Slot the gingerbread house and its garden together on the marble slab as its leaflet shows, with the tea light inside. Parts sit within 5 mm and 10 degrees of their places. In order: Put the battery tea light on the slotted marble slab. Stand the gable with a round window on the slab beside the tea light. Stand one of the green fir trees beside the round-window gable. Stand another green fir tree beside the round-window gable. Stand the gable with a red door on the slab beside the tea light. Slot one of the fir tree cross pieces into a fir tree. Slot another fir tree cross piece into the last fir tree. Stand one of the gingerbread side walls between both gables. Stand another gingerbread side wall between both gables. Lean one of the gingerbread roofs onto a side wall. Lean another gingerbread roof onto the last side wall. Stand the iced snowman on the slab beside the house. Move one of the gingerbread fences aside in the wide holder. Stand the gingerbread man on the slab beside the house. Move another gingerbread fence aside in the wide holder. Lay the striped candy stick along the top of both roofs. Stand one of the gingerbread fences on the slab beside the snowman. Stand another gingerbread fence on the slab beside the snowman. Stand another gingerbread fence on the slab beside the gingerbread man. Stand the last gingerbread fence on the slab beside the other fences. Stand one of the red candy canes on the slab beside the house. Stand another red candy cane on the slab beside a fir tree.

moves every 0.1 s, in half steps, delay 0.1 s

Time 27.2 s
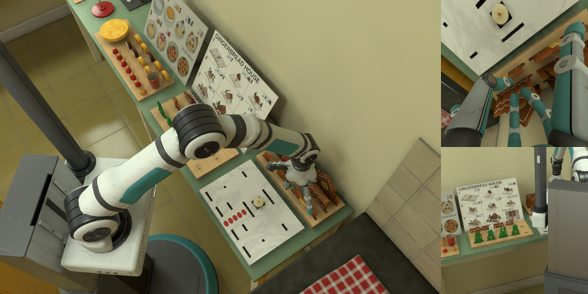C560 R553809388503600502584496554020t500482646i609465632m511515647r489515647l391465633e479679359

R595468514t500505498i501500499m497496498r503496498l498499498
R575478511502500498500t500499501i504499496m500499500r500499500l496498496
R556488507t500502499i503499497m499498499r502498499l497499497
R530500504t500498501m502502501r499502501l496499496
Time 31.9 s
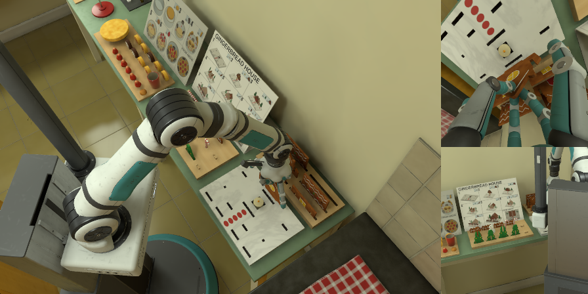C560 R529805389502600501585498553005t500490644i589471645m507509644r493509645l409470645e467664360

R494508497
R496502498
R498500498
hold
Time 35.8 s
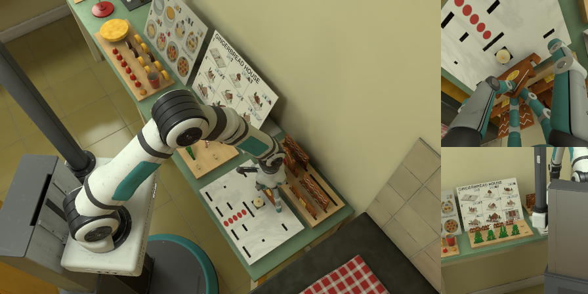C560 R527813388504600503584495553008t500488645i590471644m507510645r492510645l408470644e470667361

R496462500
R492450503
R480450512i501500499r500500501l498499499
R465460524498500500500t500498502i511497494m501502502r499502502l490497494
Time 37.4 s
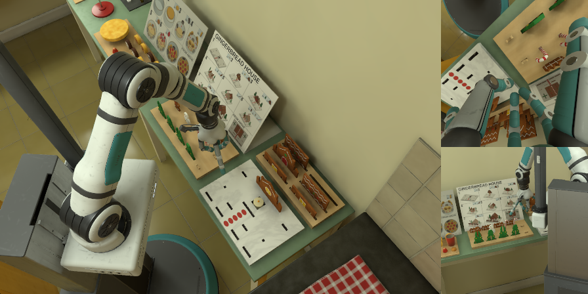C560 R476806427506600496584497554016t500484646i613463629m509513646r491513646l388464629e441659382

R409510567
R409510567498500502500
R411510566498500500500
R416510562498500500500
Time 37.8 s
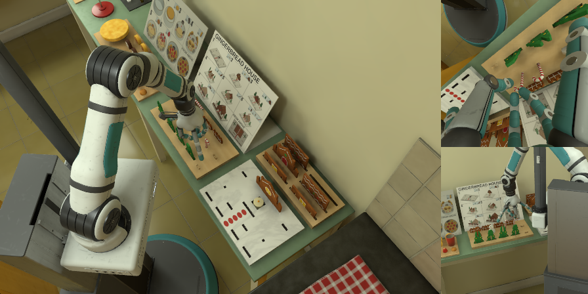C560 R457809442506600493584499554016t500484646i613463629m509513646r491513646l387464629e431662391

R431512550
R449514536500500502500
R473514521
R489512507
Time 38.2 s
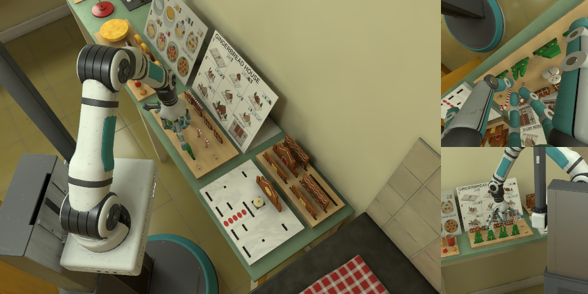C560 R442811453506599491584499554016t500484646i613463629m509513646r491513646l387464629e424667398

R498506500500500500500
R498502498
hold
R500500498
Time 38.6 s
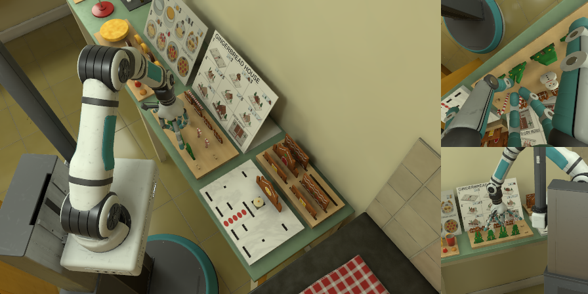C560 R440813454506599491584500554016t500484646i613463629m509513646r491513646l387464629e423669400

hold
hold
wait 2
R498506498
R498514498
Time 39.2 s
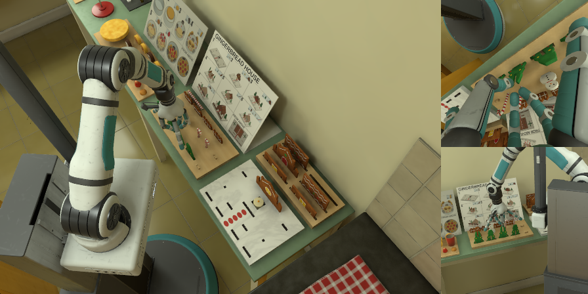C560 R441814454506599491584500554016t500484646i613463629m509513646r491513646l387464629e423669400

R500526498
R500534498
R500542498
R500542498
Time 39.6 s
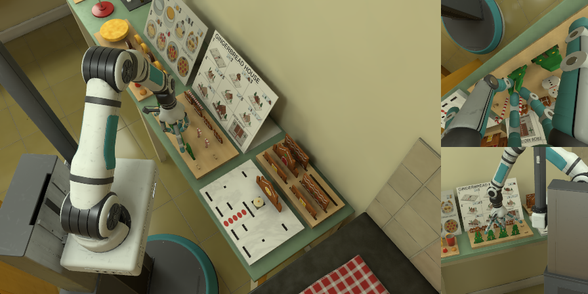C560 R440821454506599491584500554016t500484646i613463629m509513646r491513646l387464629e424675404

R500538498
R500532498t500501500m499499500r501499500
R500522498t500502499m499498499r501499499l500500501
R500512498t500505497i496501504m497496497r503496497l503501503
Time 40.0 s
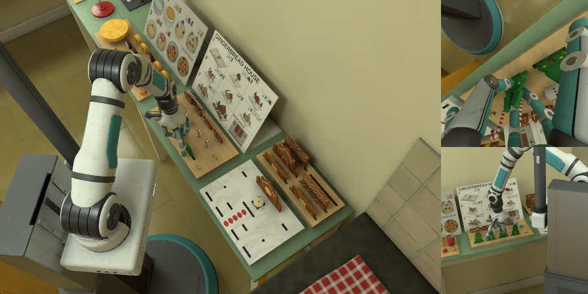C560 R441828454506599491584500554015t500484646i613463629m509513647r491512646l387464629e425679406

R500504498t500502500i501500500m499498500r501498500l500499500
Rt500502501i501500499m498498501r501498501l499500499
Rt500501502r501499502
Rt500503501m497497501r502497501
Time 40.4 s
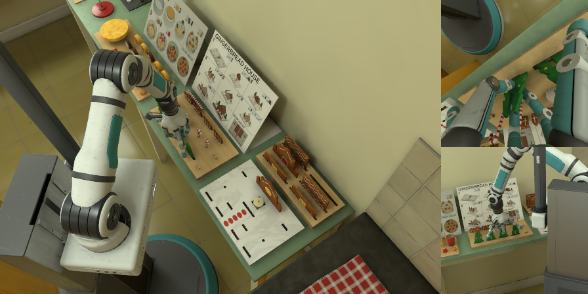C560 R441830454506599491584500554009t500488646i612464630m507510647r492510646l388463629e425680407

Rt500504500m497496500r503496500
Rt500499500
Rt500504497i501499499m497496497r503496497l502500502
Rt500510494i499500501m495493494r506493494l505501504
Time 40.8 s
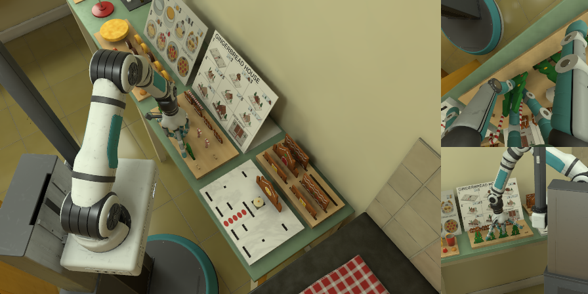C560 R441829454506599491584500554007t500488647i611464631m507508648r493508648l387464629e425680407

Rt500513492i495502504m493491492r507492492l506502505
R498496498t500512493i493503506r507492493l506502505
R498488498i494502505l506502505
R500478498i494502505l506502505
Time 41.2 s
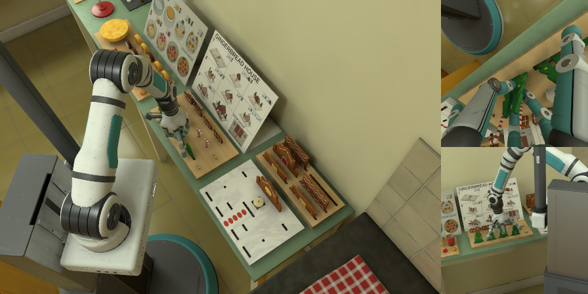C560 R440829454506599491584500554004t500490646i605466636m506508646r494508646l393465634e425680407

R500460498i494502504l506502504
R500442498i497501502l506502504
R505424493i498500501l507502504
R514416484i497501502l507502504
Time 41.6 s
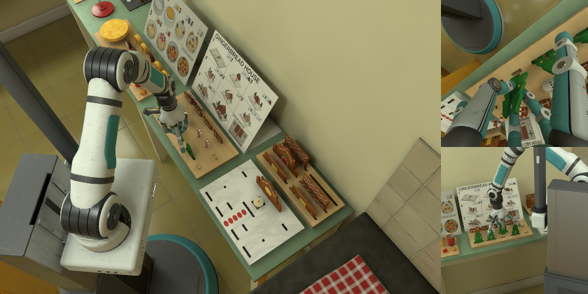C560 R441820454506599491584500554004t500490646i600468640m506508646r494508646l401468640e424674404

R534424468i496501502l507502504
R553444450m493492494l507502503
R569468432i497501502l505502503
R580488419i496501502
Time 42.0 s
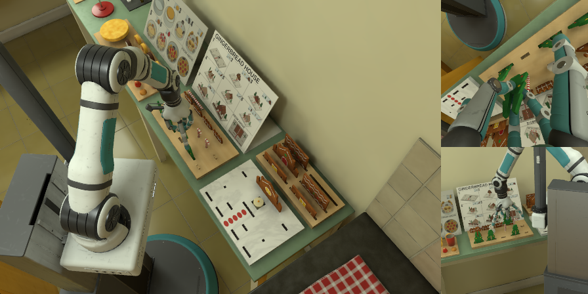C560 R449806446506599491584499554004t500490646i596469642m506508646r494508646l409470644e426663394

R585498416
R585500414
R585500416i498501501
R585502414
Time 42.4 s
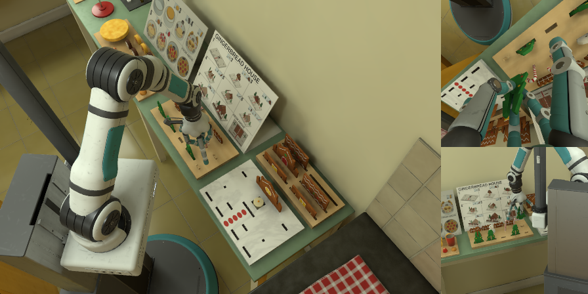C560 R467805428506599491584500554004t500490646i592470644m506508646r494508646l411471645e435658385

R585500416
R585500416
R585500416
R583500414
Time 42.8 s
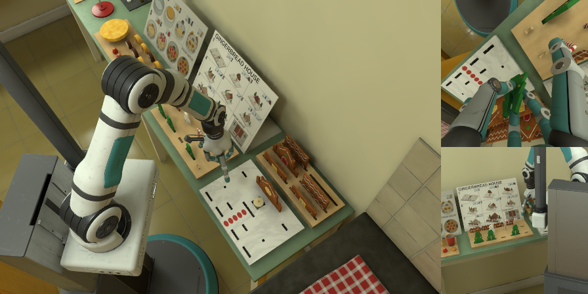C560 R486806411506599491584500554004t500490646i591470645m506508646r494508646l411471645e445657377

R583500414
R585500416
R585500416
R583500416
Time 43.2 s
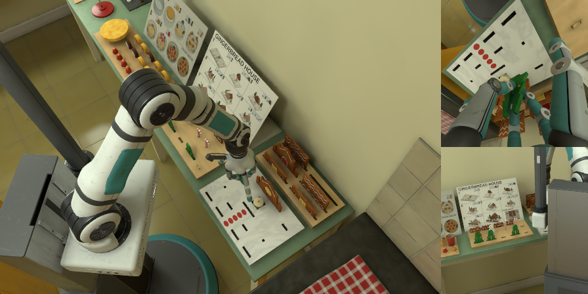C560 R504806393505599491584500554004t500490646i591470645m506508646r494508646l411471645e455658367

R583500416
R583502416
R585510416
R583522417
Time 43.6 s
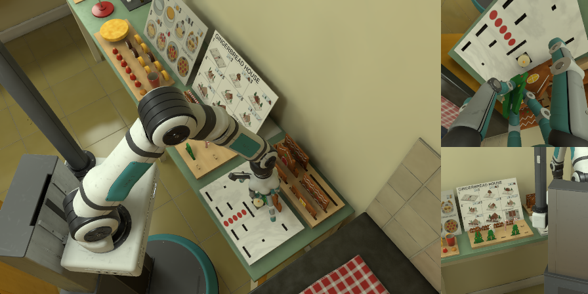C560 R523807375506599492584500554004t500490646i591470645m506508646r494508646l411471645e464661358

R572542426
R558560439
R537564460
R521554478
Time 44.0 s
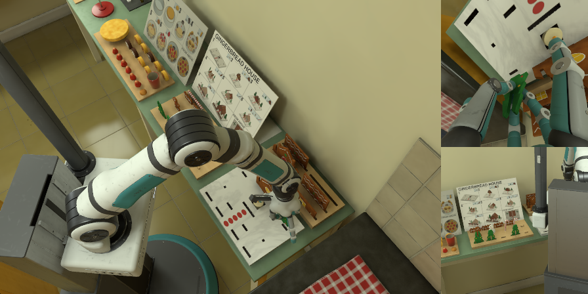C560 R538819360505599491584500554004t500490646i591470645m506508646r494508646l411471645e478673350

R507534491
R500518498
R498508500
R498504500
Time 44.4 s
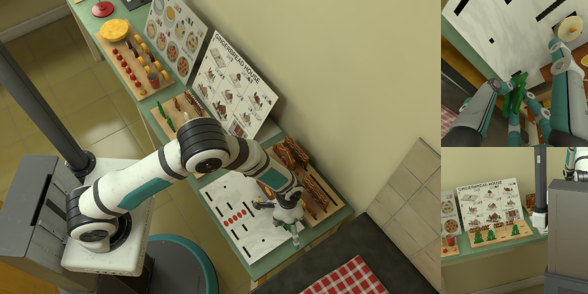C560 R540825359506599491584500554004t500490646i591470645m506508646r494508646l411471645e481677350

Rt500512493i499500500r507493495
hold
hold
hold
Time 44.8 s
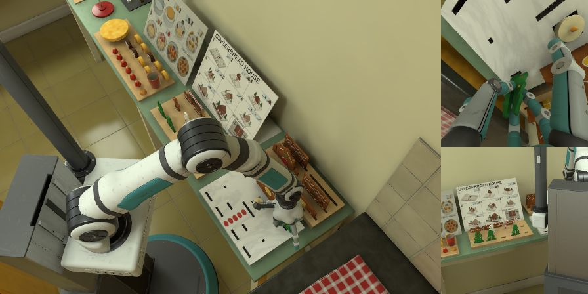C560 R540825359506599491584500554004t500490646i590471645m506508646r494508646l411471645e481678350

hold
R496500498
R496502498
R496502500
R496502500
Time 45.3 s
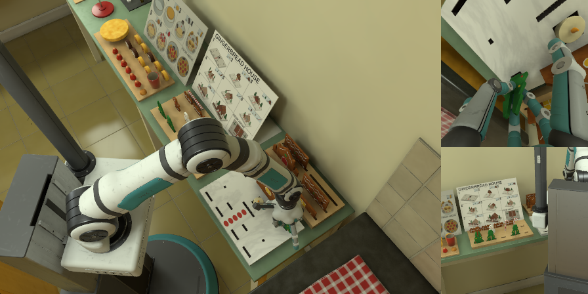C560 R539826359506599491584500554004t500490646i590471645m506508647r494508646l411471645e481678350

hold
R496500498
hold
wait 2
R500502498
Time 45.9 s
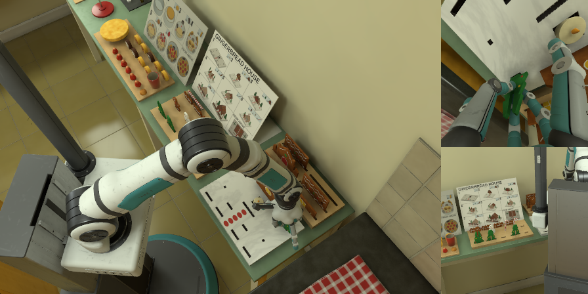C560 R539826359506599491584500554004t500490646i590471645m506508647r494508646l411471645e481678351

R500504498
R498504498
R498504498
R498506498
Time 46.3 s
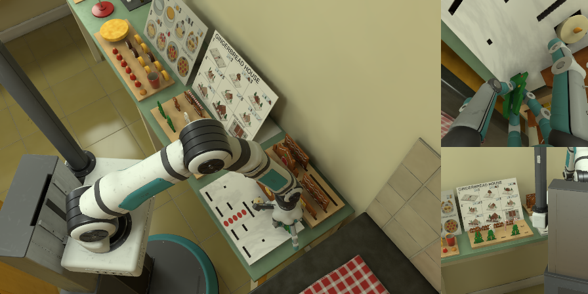C560 R539828359506599491584500554004t500490646i590471645m506508647r494508646l411471645e482679351

R498506500
R498506500
R498506498
hold
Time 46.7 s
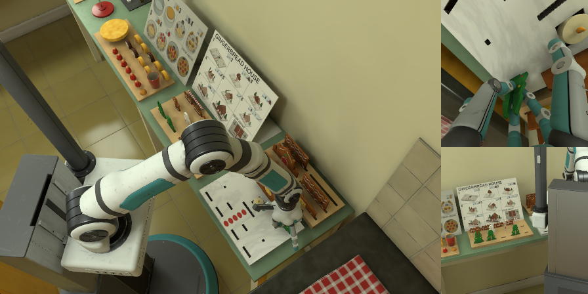C560 R539829359506599491584500554004t500490646i590471645m506508647r494508646l411471645e483680351

hold
R498498500i499500500m492492494r507491494
hold
hold
hold
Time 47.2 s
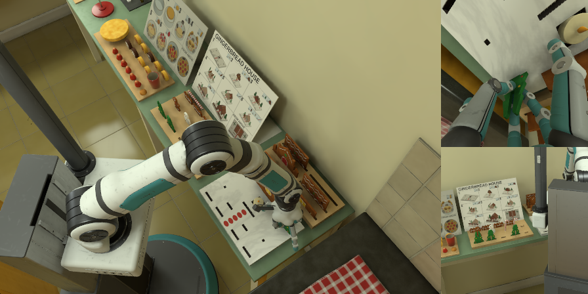C560 R539830359506599491584500554004t500490646i589471645m506509647r493508647l411471645e483681351

Rt500506497m496496497r504496497
Rt500499500m500499500r500499500
Rm500501500r500501500
Rm500501500r500501500
Rt500500499m500501499r500501499
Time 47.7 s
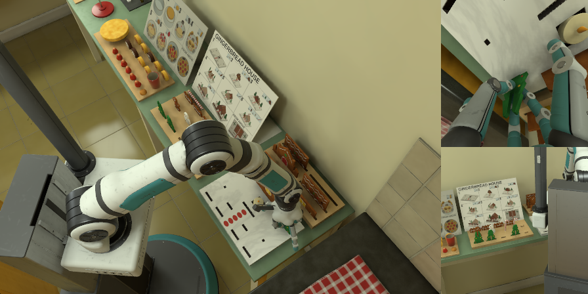C560 R539830359506599491584500554007t500488646i589471645m507509647r493509647l411471645e483681351

Rt500499499i502500499m501501499r499501499l498499499
Rt500497500m502502500r498502500
hold
Ri507498497m501502500l493498496
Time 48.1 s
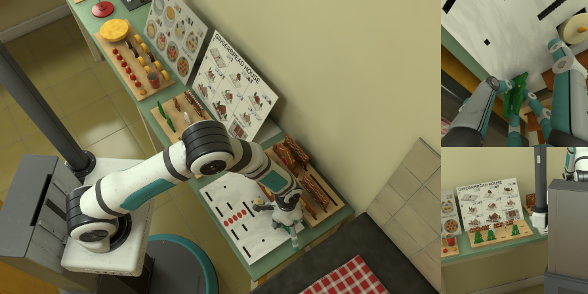C560 R539830359506599491584500554010t500487646i590471644m508511647r492511646l410471645e483681351

Ri511496494r500501500l487496492
Ri516495490l487496492
Ri514495490l487496491
Rt500499501i510497492l490497492
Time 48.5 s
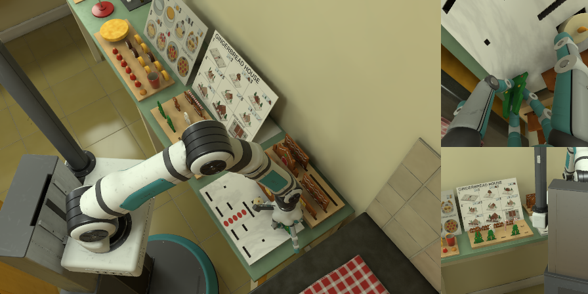C560 R539830359506599491584500554014t500485646i601467639m509512647r491512647l399467639e483681351

R498494498t500498501i506498495m501501500r499501500l493497494
R496486498i504499497l495498496
R496470498t500499500
R498452498i501500499
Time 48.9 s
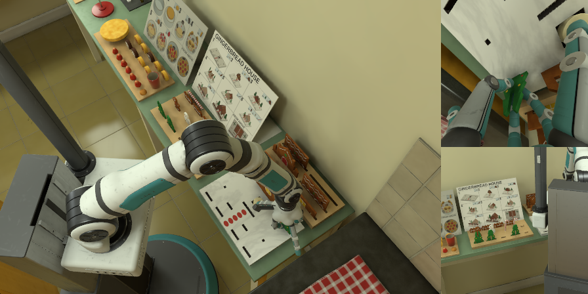C560 R539829359506599491584500554016t500484647i612464630m509513646r491513647l388463630e482680351

R498434498
R498420498l498500498
R494422503i503499497
R489434509l498499498
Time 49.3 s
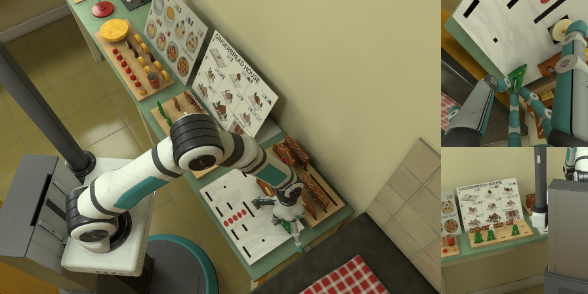C560 R539816359506599491584499554017t500484647i610464632m509513647r490513647l389464631e477671349

R477454523500500502500l497499497
R461476540502500502500i502499498
R443492557l499500499
R428498574l499499499
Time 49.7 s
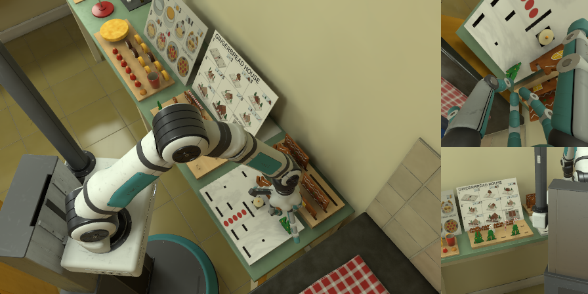C560 R535806364506599491584500554017t500484647i612464630m509513647r490513647l388464630e470664351

R421498583502500500500l498499498
R419498583l498499498
R420500581504500502500l499500499
R419500583
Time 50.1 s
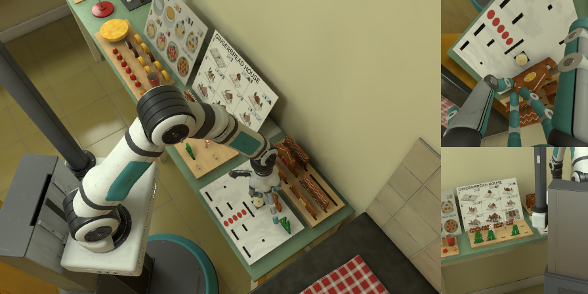C560 R519806381506600492584499554017t500484647i613463629m510513647r490513647l387463629e463660359

R419500583
R419500583502500502500
R419500583504500502500
R419498583504500502500
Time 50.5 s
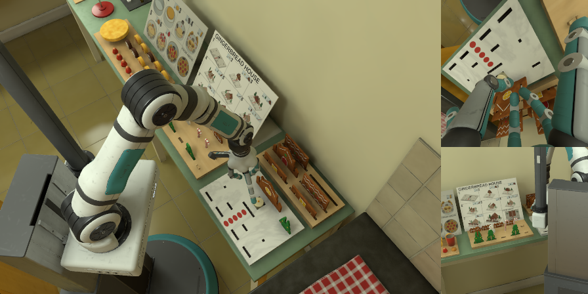C560 R502806399505600493584500554017t500484647i613463629m510513647r490513647l387463629e455658369

R419498583504500502500
R421500583
R421500583
R419500585504500502500
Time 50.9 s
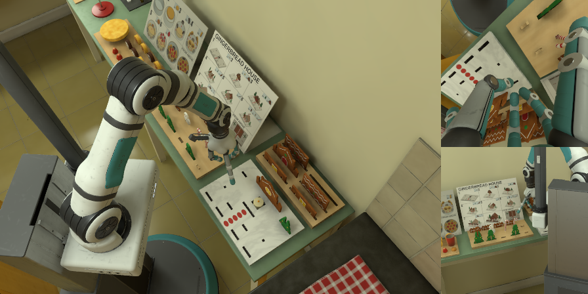C560 R485807417504600494584500553017t500484647i613463629m510513647r490513647l387463629e446658378

R419500583
R421498583
R421498583504500502500
R419500583
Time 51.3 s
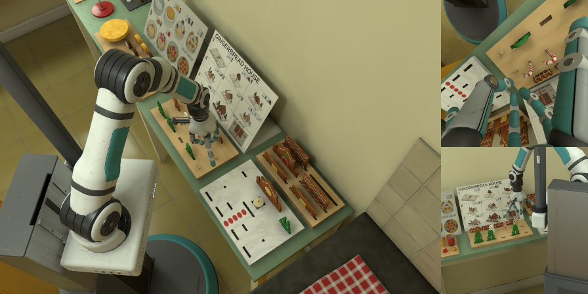C560 R468807435503600495585500553017t500484647i613463629m510513647r490513647l387463629e438661386

R421500583
R421500583504498502500
R421500583
R421500583
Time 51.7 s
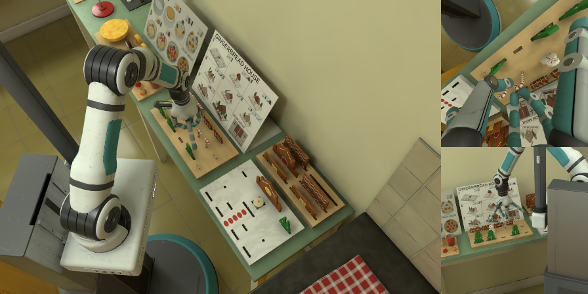C560 R451807454502600497584500554017t500484647i613463629m510513647r490513647l387463629e429665395

R421500583
R421500583504500502500
R424500579
R428500576
